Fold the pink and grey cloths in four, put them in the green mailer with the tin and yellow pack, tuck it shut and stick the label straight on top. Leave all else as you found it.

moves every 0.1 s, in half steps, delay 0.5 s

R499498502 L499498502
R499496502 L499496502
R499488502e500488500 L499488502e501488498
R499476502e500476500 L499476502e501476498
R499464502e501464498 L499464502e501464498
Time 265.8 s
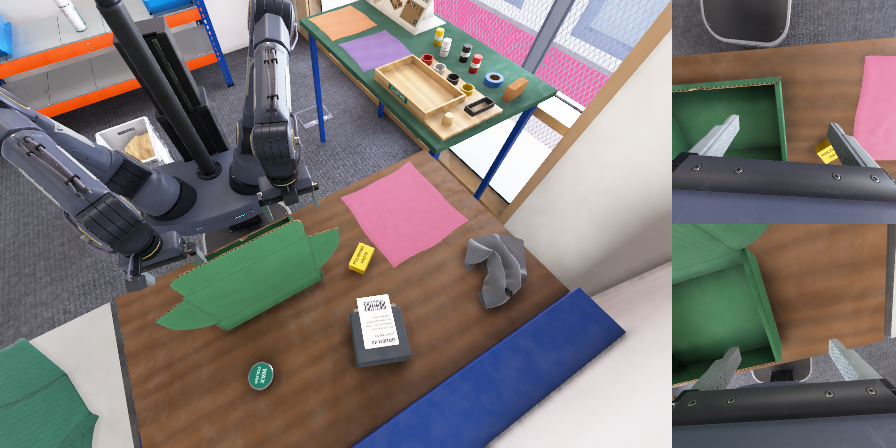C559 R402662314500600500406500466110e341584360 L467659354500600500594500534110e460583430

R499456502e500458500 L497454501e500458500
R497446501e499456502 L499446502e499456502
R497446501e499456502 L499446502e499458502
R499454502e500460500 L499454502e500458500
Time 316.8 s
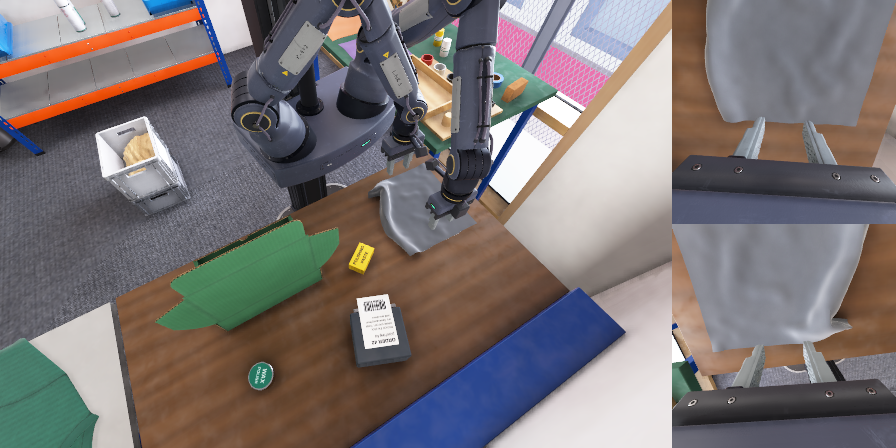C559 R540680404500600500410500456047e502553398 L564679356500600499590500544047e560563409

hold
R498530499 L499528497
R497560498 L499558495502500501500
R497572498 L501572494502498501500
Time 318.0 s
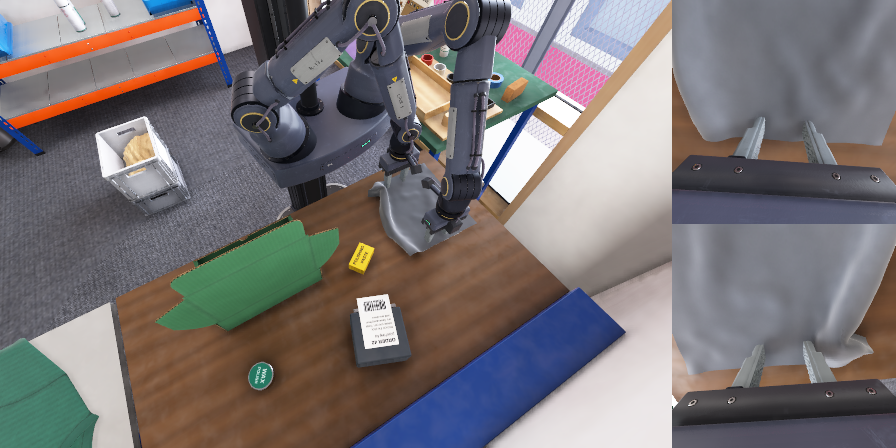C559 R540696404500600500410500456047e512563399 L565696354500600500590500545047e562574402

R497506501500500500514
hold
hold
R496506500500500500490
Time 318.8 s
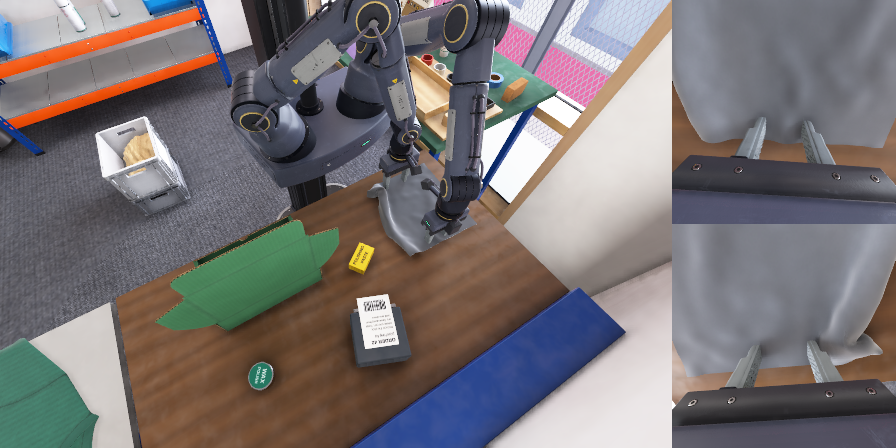C559 R540696404500600500410500456059e513564399 L565696354500600500590500545045e562575401

R497504501498500499490 L498504503500500500490
R497504501497500501490 L498504503500500500490
R497504501500500500490
R497504501500500500490
R497504501500500500490 L497504501502500501490
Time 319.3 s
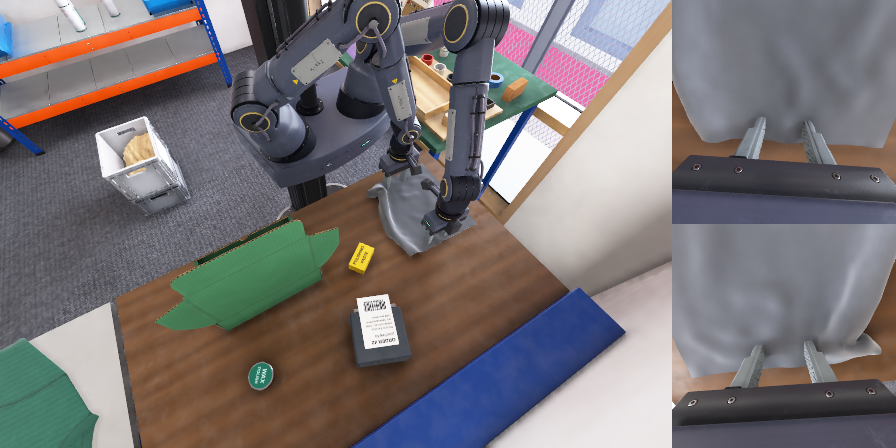C559 R540696404500600500410500456047e513564399 L565696354500600500589500545045e562575401

R497504501500500500490 L497504501502500501490
R497504501500500500490 L499504502500500500490
R497504501500500500491
R497504501500500500494 L498504503500500500490
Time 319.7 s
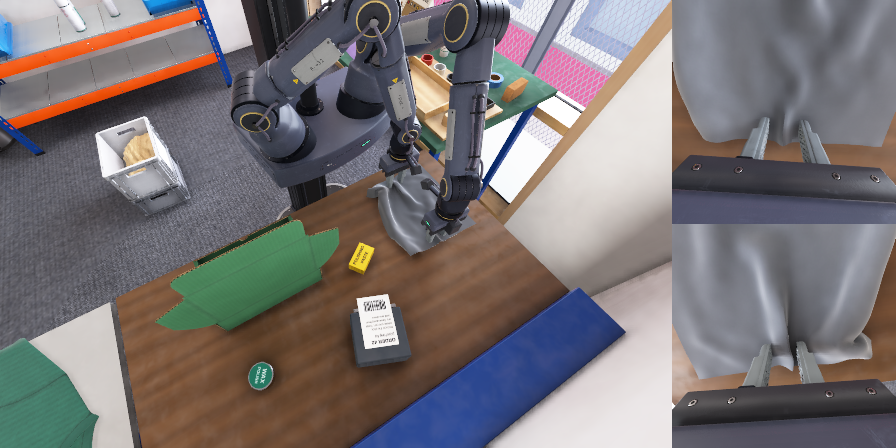C559 R540696404500600500410500456028e513564399 L565696354500600500589500545036e561575401

R497504501500500500494 L496504502502500501490
R497504501500500500495 L496504502502502501490
R496504500499500502495 L496504502500502500492
R496504500499500502495 L498504503500500500494
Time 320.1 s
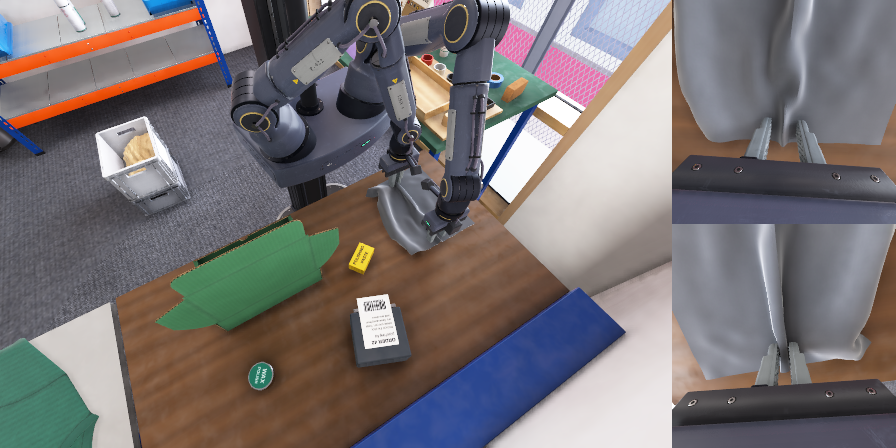C559 R540696404500600500410500455011e513564399 L565696354500600500589500545026e562575401

hold
hold
hold
hold
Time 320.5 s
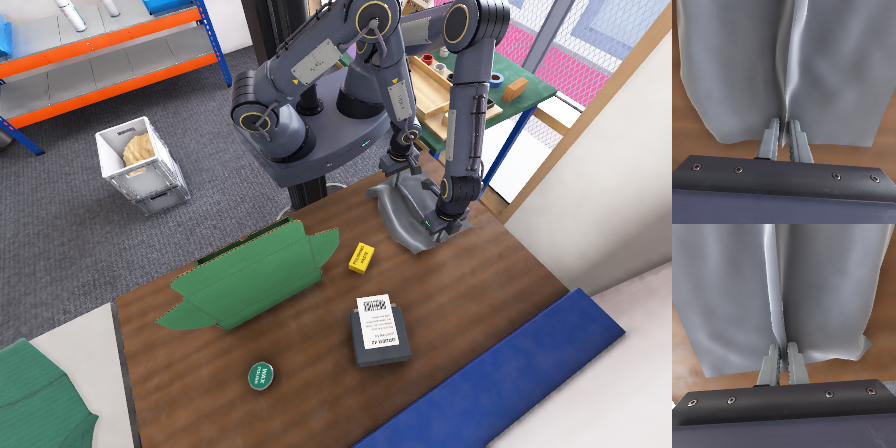C559 R540696404500600500410500455009e513564399 L565696354500600500590500544008e562575401

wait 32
R497498501 L498498503
R499466502 L500466504
R503428502 L505428503500500500495e508456533
R508406502 L511404502500498500500
R512410500500498500500 L518408501
R519414495500494500500 L527412498502496501500
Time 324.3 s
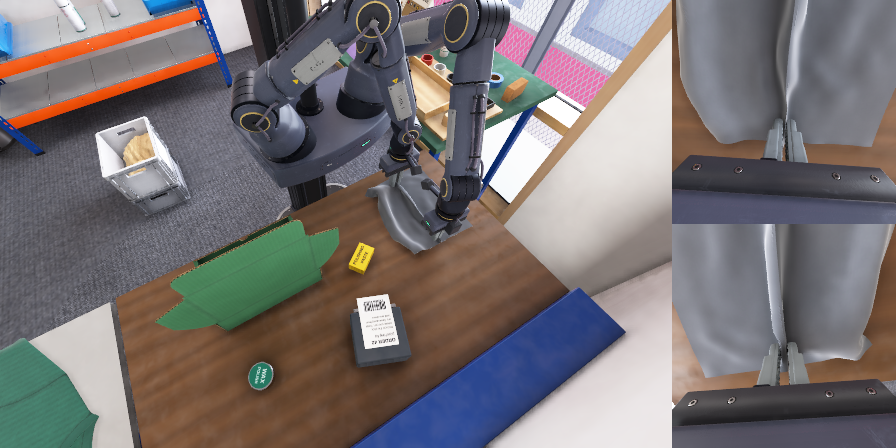C559 R540696404499600500410499455003e513564399 L565696354500600500590500544003e562575401

R522414490500494500500e453466476 L534414495500494500500
R525414490500494500500 L536414494500492500500
R521422492500494500500 L534422495500494500500
R512450496 L521450496501496498500
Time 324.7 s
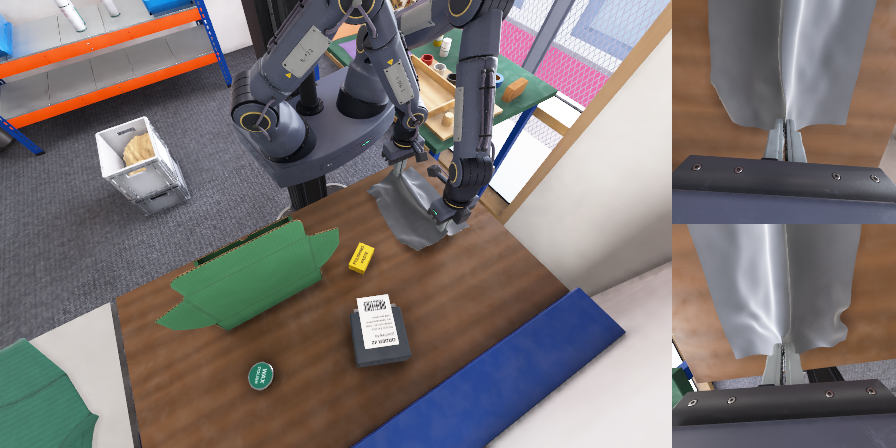C559 R542679404500600500411499455003e503553398 L567679354500600500589500545002e563565409

L505482499
L497498501
hold
hold
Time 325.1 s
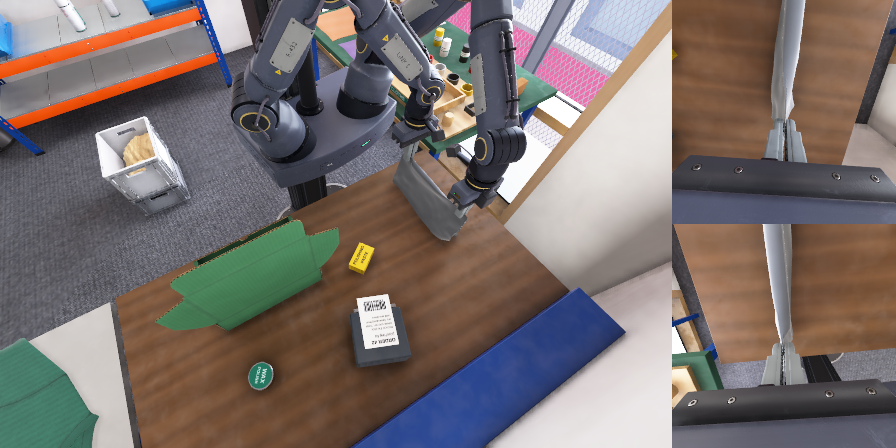C559 R547661402500600500413500451003e493546394 L575661353500600500587500549002e564558417

hold
hold
hold
R478522489 L478524489
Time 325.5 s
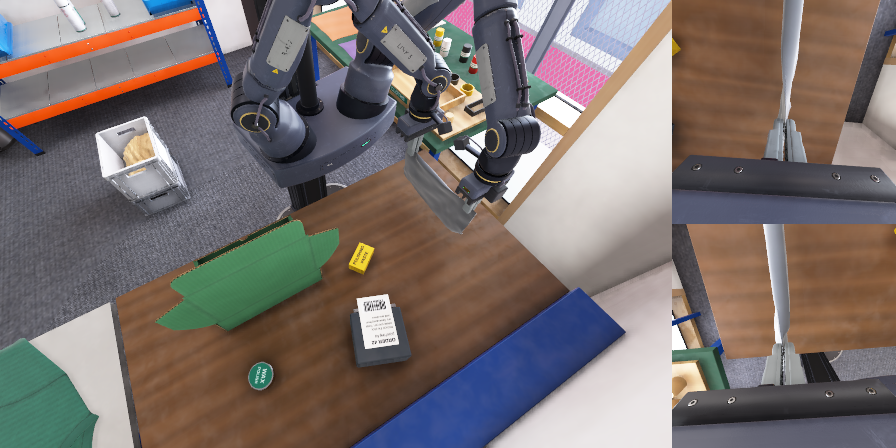C559 R548659402500600500413500450003e492546393 L576659353500600500587500550002e563558417

R458546477 L458548477
R446560470 L446560470
R445558471 L445558471
R443562470 L442560472
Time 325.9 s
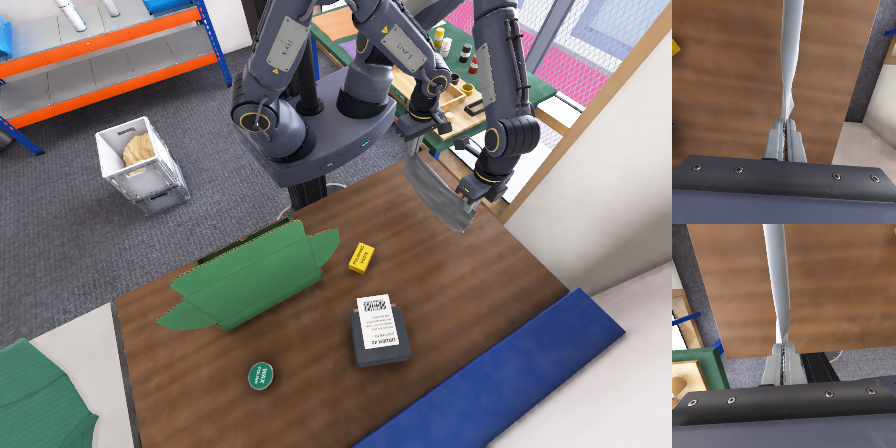C559 R548659402500600500413500450003e492546394 L576659353500600500587500550002e563558418

R442560469 L442560469
R438560467 L438560467
R438556467 L438556467
R440548468 L442548469
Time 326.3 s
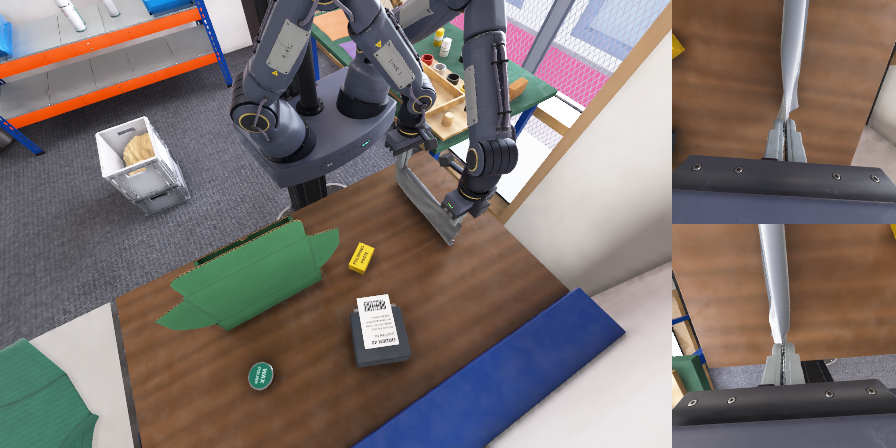C559 R538671396500600500413500450003e494547391 L566671347500600501587499550002e560564409

R443542470 L443542470
R445538471 L443536470
R447534472500500500517 L447534472499500502518
R460520481 L463520480
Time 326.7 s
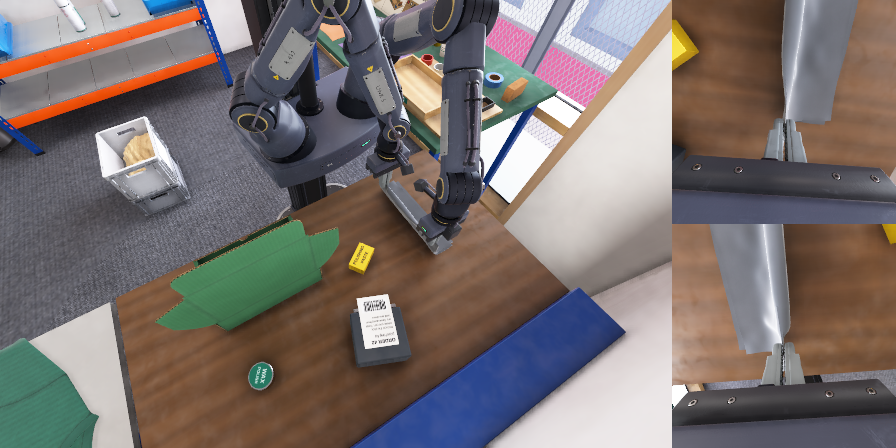C559 R525684389500600500413500450003e498552387 L553684340500600501587499550002e553573398

R478506489498500499537 L480506490500500500538
R489498495 L489498495
R490498497 L490498497
L494498499
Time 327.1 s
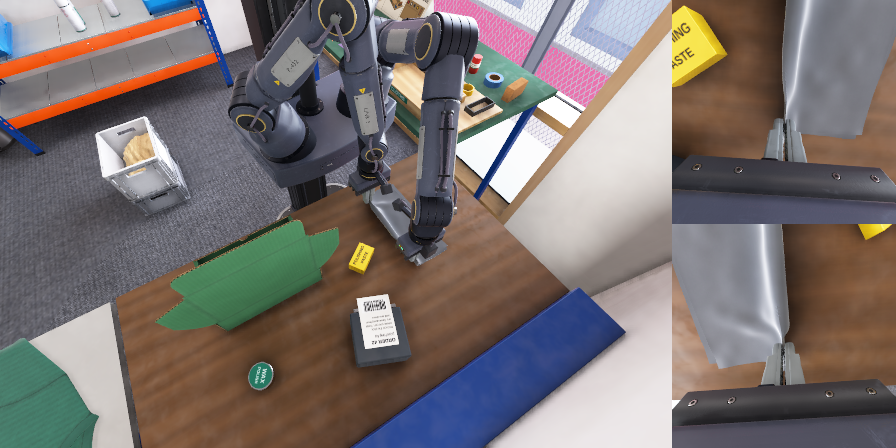C559 R515691383500600500413500450003e501555383 L543691334500600501587499550002e547579393

hold
L499498502
hold
hold
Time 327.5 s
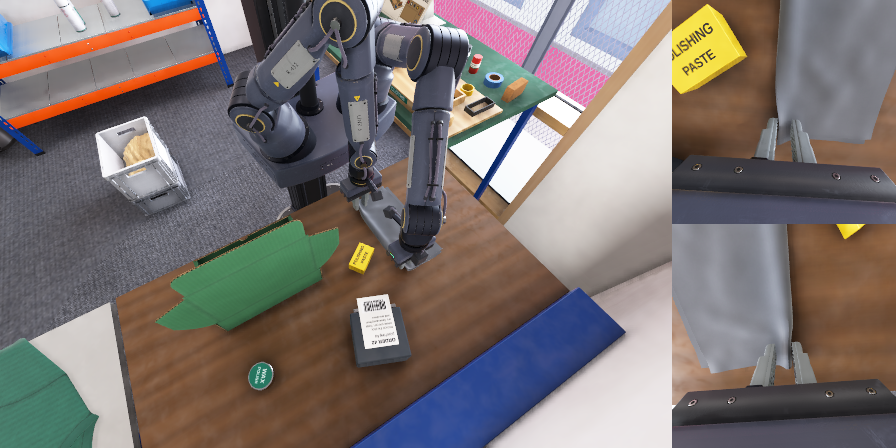C559 R510693380500600500413500450027e502557381 L539693332500600501587499550024e544583390

hold
hold
hold
R501500503 L501498503
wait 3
R505468491500494500500 L511464509500506500500
R512442484500484500503 L524434519500514500500
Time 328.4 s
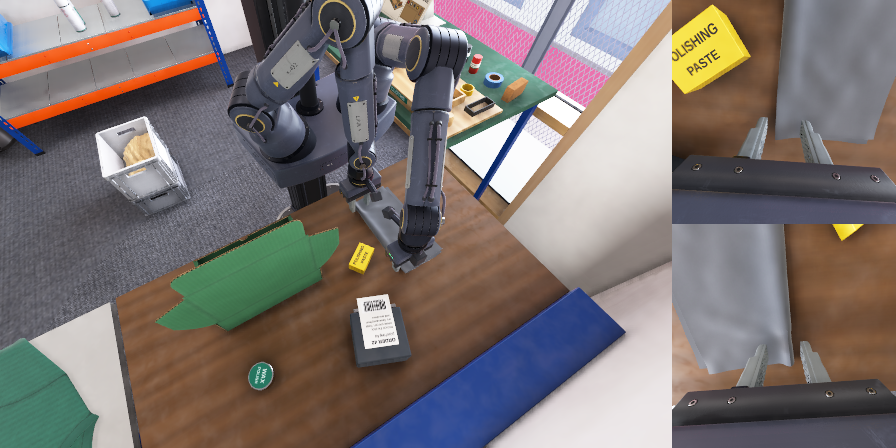C559 R510693380500600499413500450040e502557381 L538693331500600501587500550040e543583390

R518452483500472500500 L536434545498528499500
R520478482500460500504 L545452576500540500503
R522492483500456500500 L553460591500544500500
R521492485499456502506 L553462591500544500500
R519492484499456502500 L550464591502546501500
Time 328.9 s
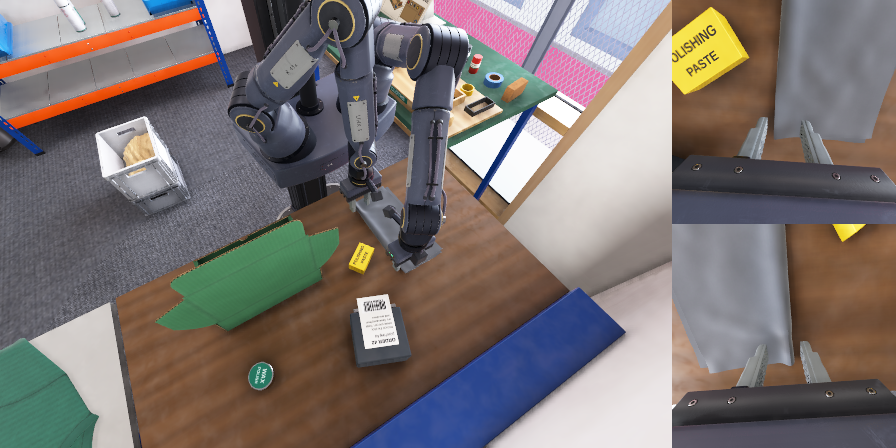C559 R511691379500600500414500449040e499555380 L539691332500600501587500549040e544581391

R519492484500454500500e482510461 L549462593502546501504
R519492484500456500500 L550462591502544501500
R520490482500456500503 L551462589500544500500
R519490484500456500500 L553464591500544500500
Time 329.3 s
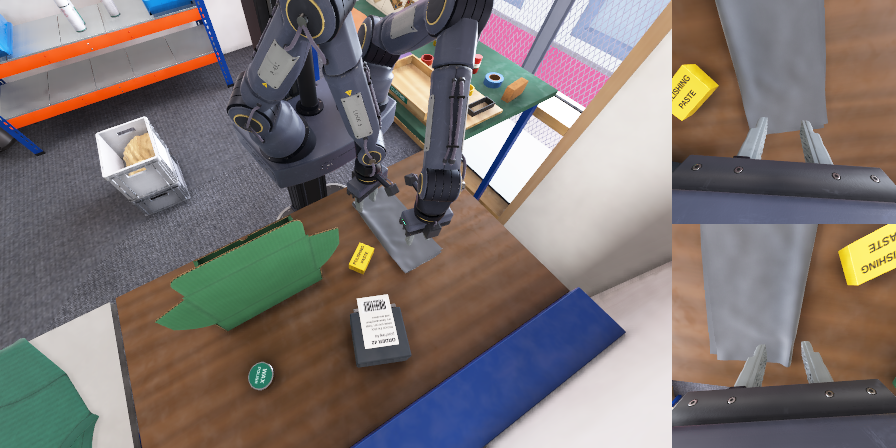C559 R515684375500600500430500428044e491551374 L548679345500600500597500525040e553567403

R520492482500454500500 L552462592500546500500
R519492484500456500500 L550462591503544499503
R519492484500456500504 L549464588503544499500
R519490484501454498500 L550462591500546500500
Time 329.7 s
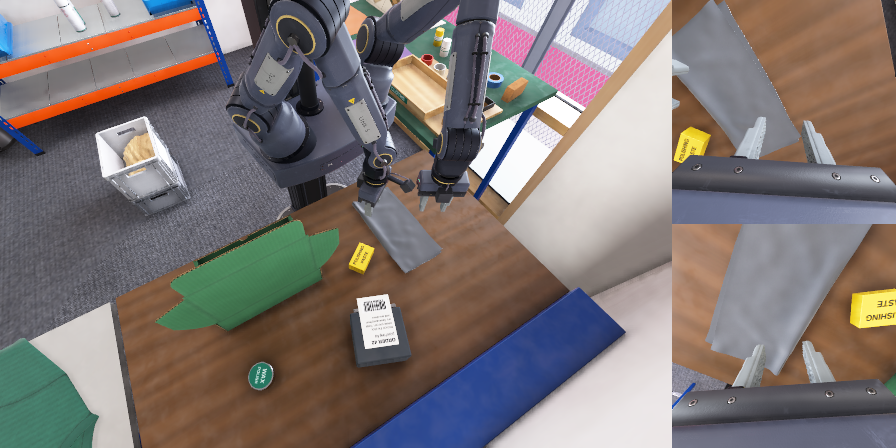C559 R520683371500600500458499409046e488553367 L559671365500600500600500491044e564556420

R519492484500454500500 L550462591500546500500
R520492482498456499500 L550462591500546500500
R519492484500456500503 L549464588502544501503
R518492483500456500500 L549462588501544498500
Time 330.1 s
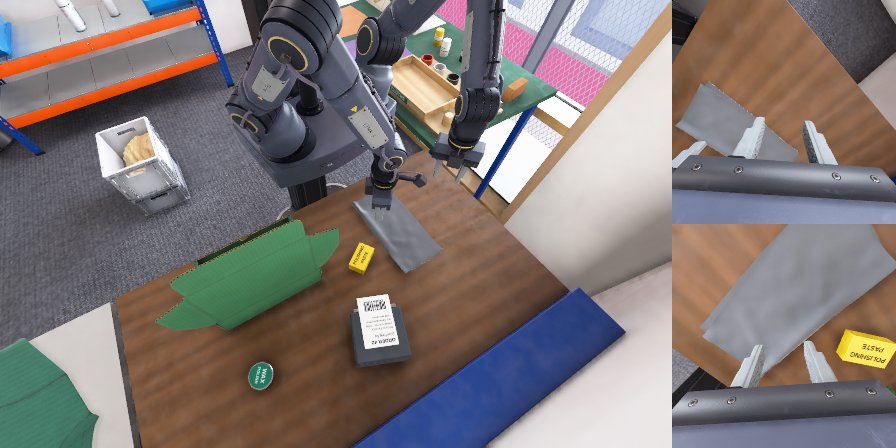C559 R525681367499600500494500400053e485555360 L572662386500600500589500455047e571547444

R517492484500458500500 L545466584501542498500
R511494490500474500500 L528478554500528500500
hold
hold
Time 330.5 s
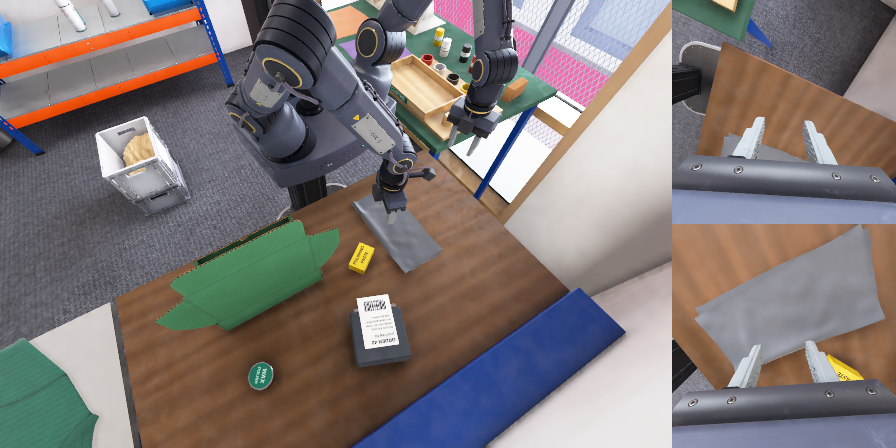C559 R529679363500600499524500403053e483557356 L581655403500600500572500431047e569544460

hold
hold
hold
R497498501
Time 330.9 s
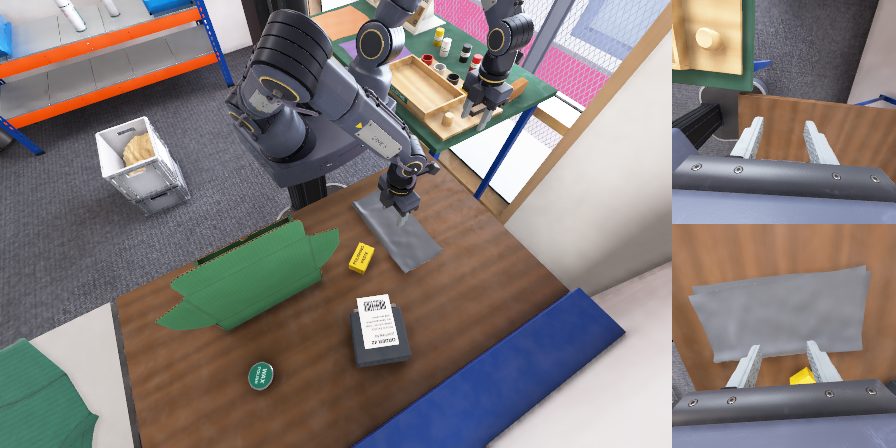C559 R533678361499600500550500413056e482560352 L590649420500600500551500414050e563540474

R496498500 L497498498
hold
L497498501
hold
hold
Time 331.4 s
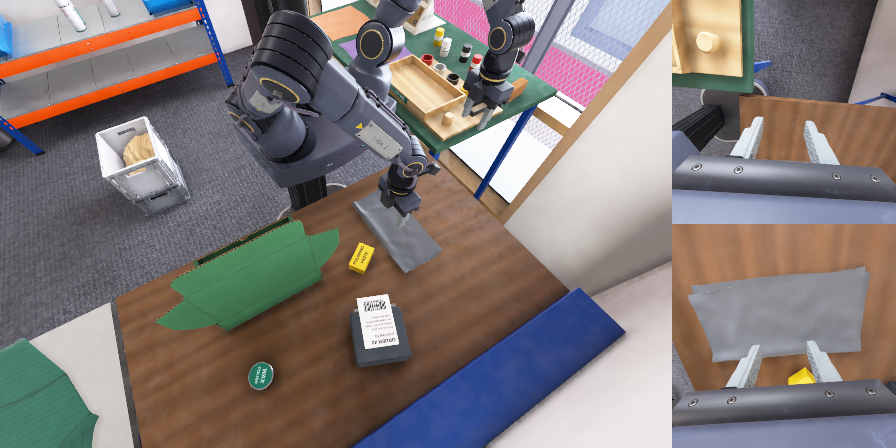C559 R533678360499600500550500413056e482560352 L591649420500600500550500413050e563540474

R505530508
R512560514
R515574518501498498500
R516568517
R508552510
R501536505
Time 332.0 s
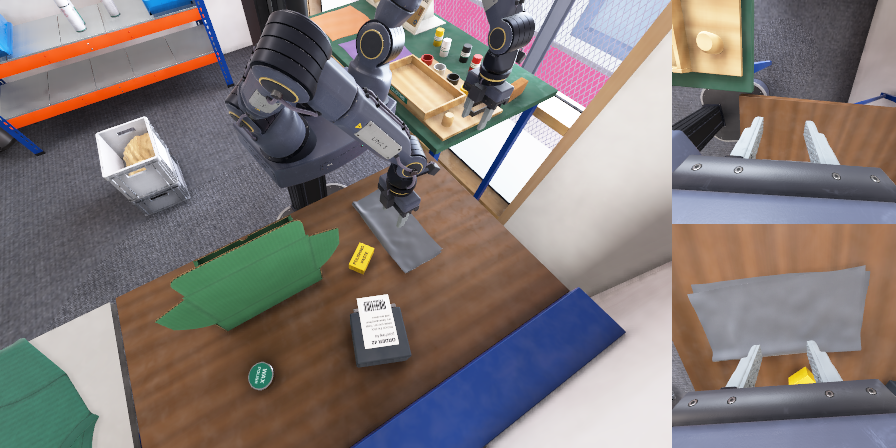C559 R533678360500600500550500413056e484561352 L590649420500600500550500413050e563540474

R499516502
hold
hold
hold
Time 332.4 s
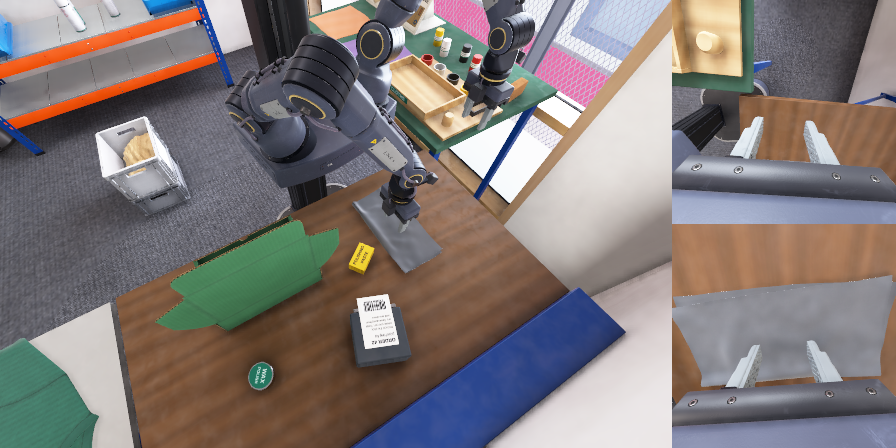C559 R536692363500600500551500414056e492569352 L590649420500600500550500413050e563540474

R497504501500500500490
R497504501500500500490
R497504501500500500490
hold
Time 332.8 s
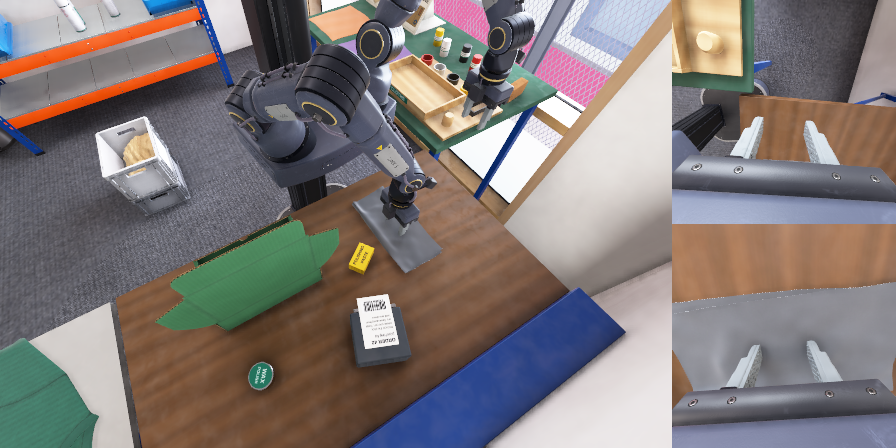C559 R536696364500600500551500414056e495571352 L590649420500600500550500413050e563540474

R497504501500500500490
R497504501500502500490
R497504501500502500490
R497504501500500500490
R497504501500500500490
R497504501500500500490
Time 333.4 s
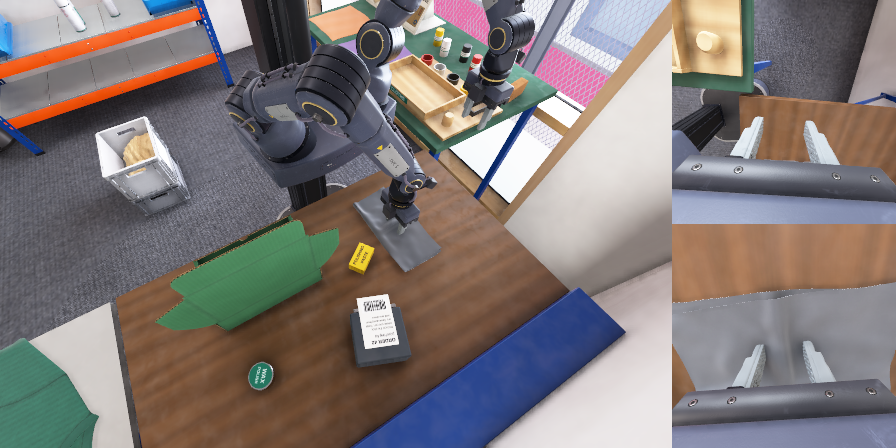C559 R536696364500600500551500414046e496571352 L590649420500600500550500413050e563540474

R496504500500500500490
R496504500500500500490
R496504500500500500490
R496504500500500500491
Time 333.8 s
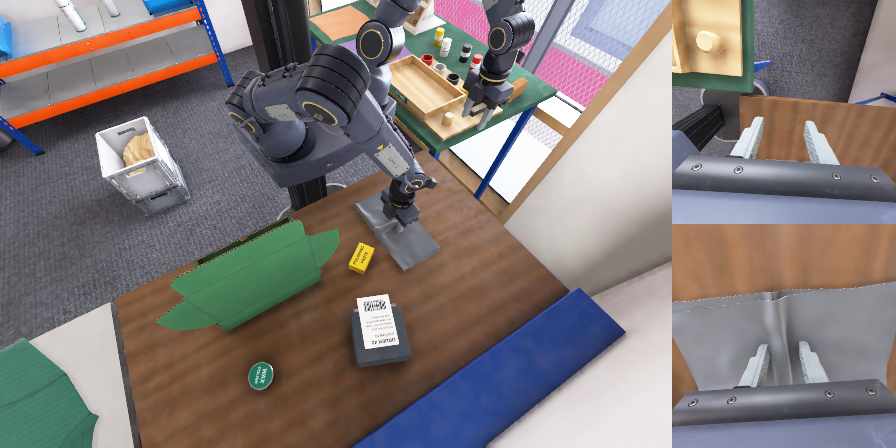C559 R536696364500600500550500414030e496571352 L590649420500600500550500413050e563540474

R497504498500500500494
R497504498500500500494
R497504498500500500495
R497504498500500500495
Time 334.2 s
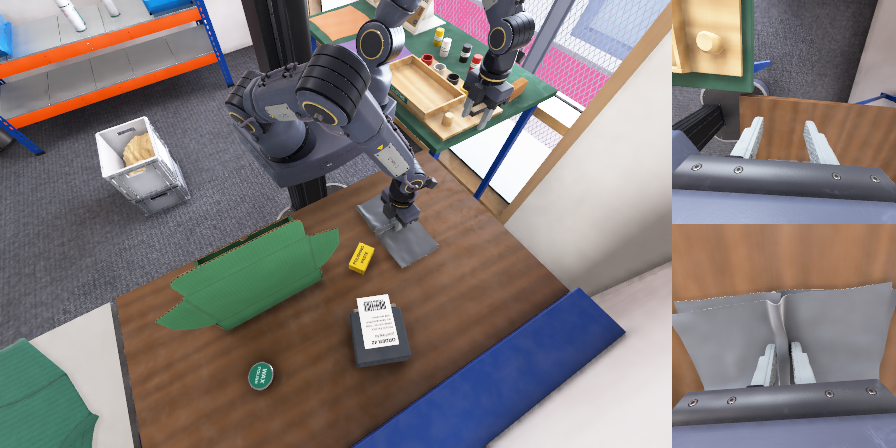C559 R536696364500600500550500414013e496571352 L590649420500600500550500413050e563540474

R497504498500500500495
hold
hold
R496458502
R494414506
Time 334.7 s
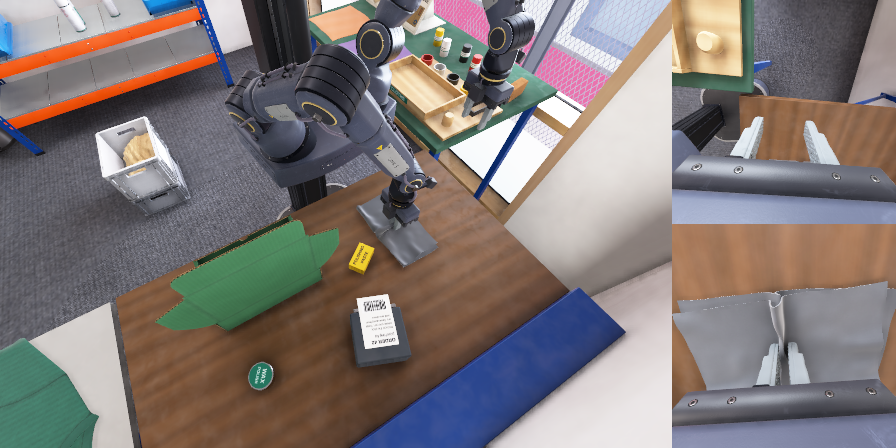C559 R536696364500600500551500414010e495572352 L590649420500600500550500413050e563540474

R491392511
R486394515e437442511
R484404523e442448514
R483412527e447452522
R481414531e448454524
R480420530e450462524
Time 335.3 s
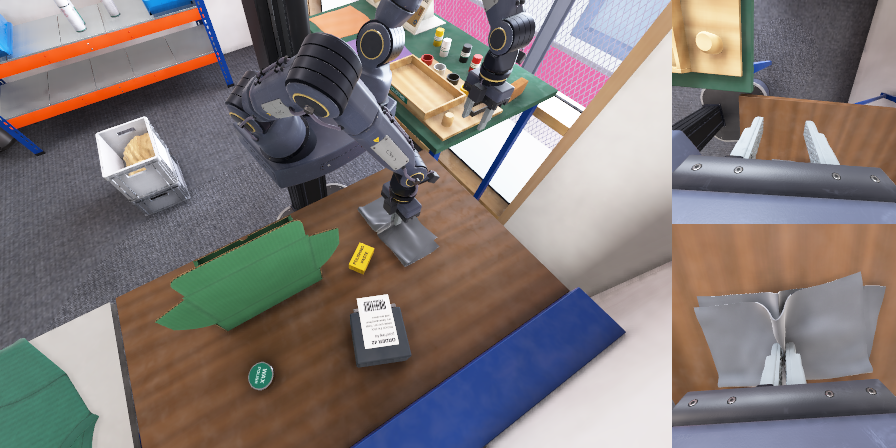C559 R536688364501600500551500414004e491566353 L591649419500600500550500413050e563540474

R486450519
R495482509
hold
hold
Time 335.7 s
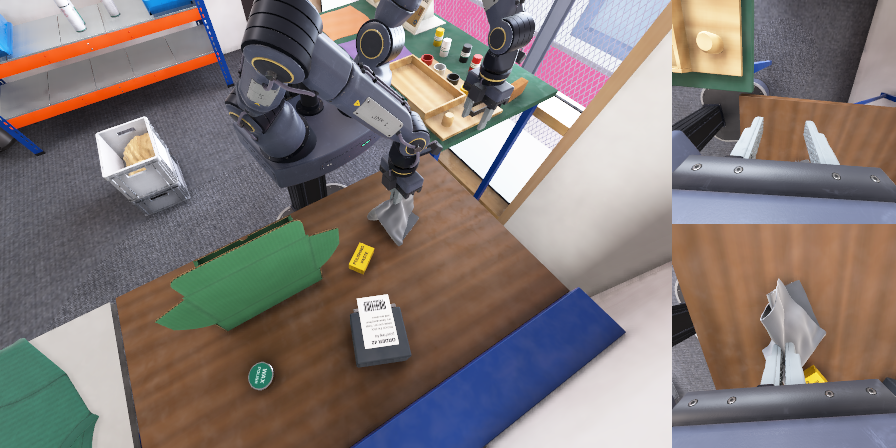C559 R533667369501600500551500414004e478554357 L590649420500600500550500413050e563540474

hold
hold
hold
hold
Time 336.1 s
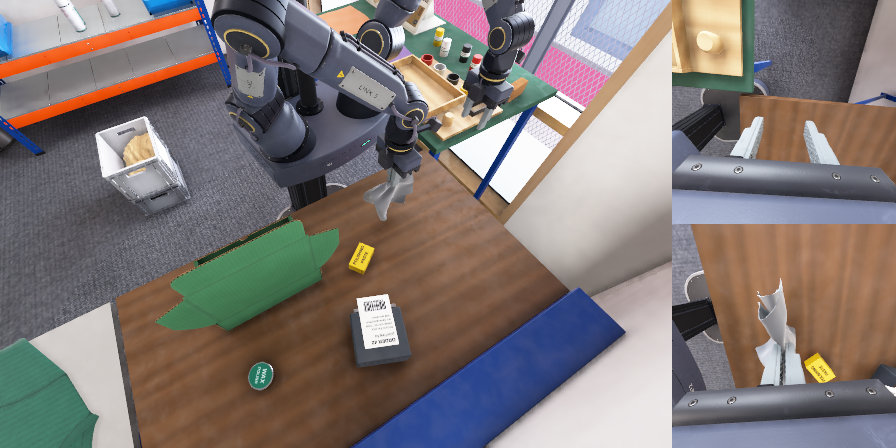C559 R531656373500600500551500414004e471548360 L590649420500600500550500413050e563540474

hold
hold
hold
hold
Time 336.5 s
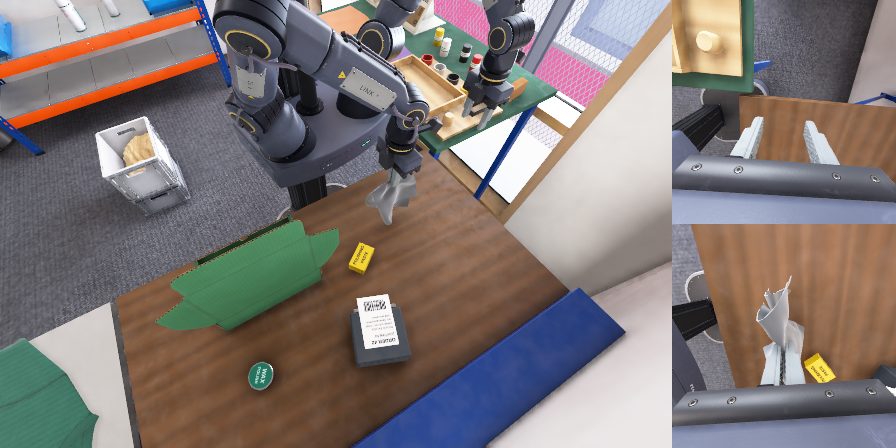C559 R531656373500600500551500414004e471548360 L590649420500600500550500413050e563540474

hold
hold
hold
hold
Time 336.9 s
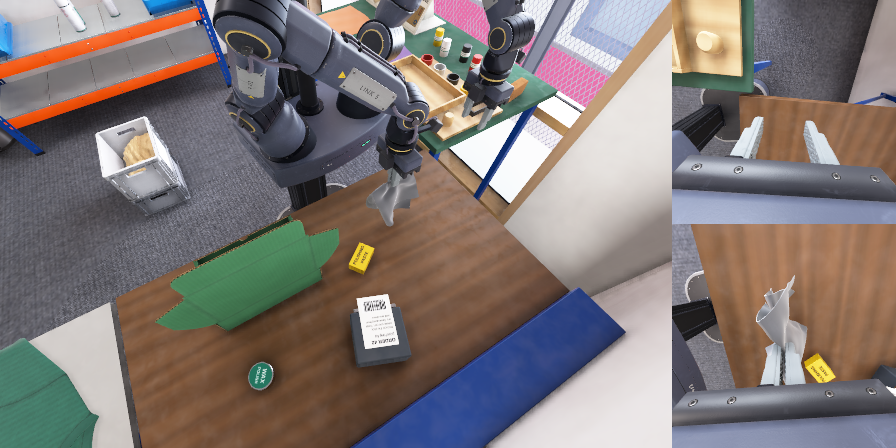C559 R531656373500600500551500414004e471548360 L590649420500600500550500413050e563540474

hold
hold
hold
hold
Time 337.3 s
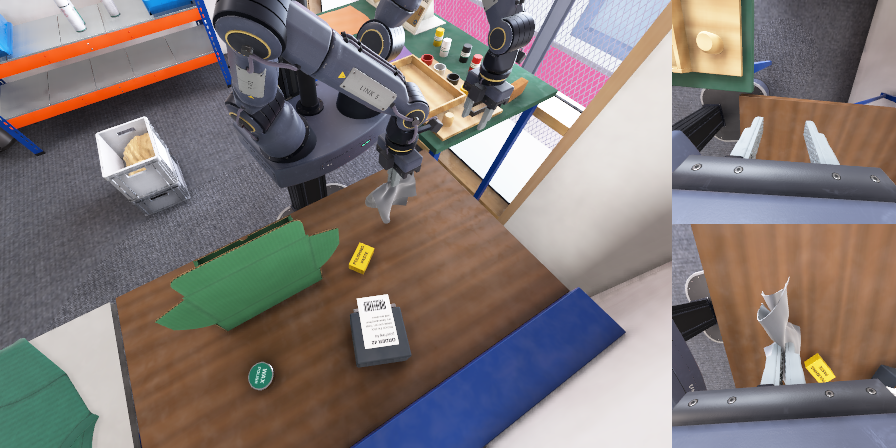C559 R531656373500600500551500414004e471548360 L590649420500600500550500413050e563540474

hold
hold
hold
hold
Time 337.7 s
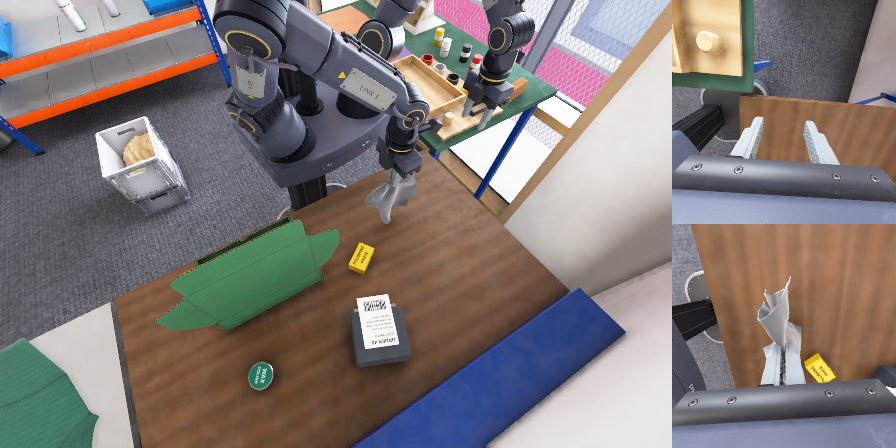C559 R531656373500600500551500414004e471548360 L590649420500600500550500413050e563540474

hold
hold
hold
hold
